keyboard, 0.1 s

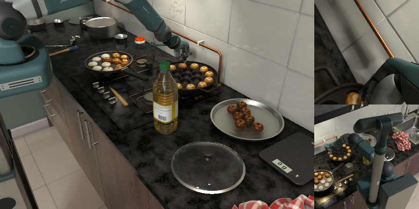R 119 630 1341, 24 97 2, 61 -17 78, 0, tips 21 44 80, 17 47 124, 6 44 74. Base. Camera 708, -2 55 84, 100 3 0

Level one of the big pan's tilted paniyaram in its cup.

> r14
